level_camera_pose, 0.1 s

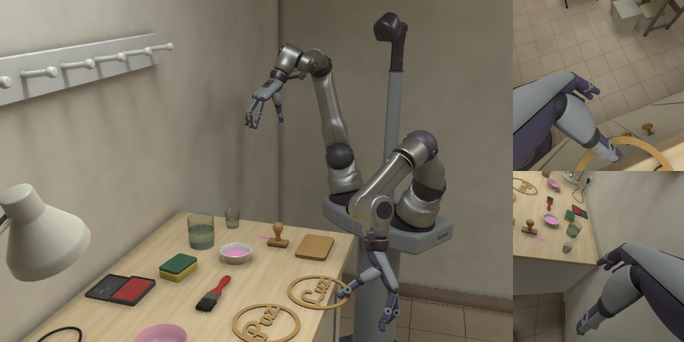R 32 447 1845, 0 100 0, -79 0 -61, 106, tips 16 -12 136, 28 115 137, 6 116 138, -18 116 134. L 252 756 1144, -60 77 -21, -79 -53 29, 106, tips 17 12 136, 28 -115 137, 5 -116 138, -18 -116 134. Camera 732, 0 32 95, 100 1 0
R508612711500600500421500439106t500500500i500500500m500500500r500500500 L563689536440577479421447529106t500500500i500500500m500500500r500500500

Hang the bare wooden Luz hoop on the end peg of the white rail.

L563688536440577479421447529106
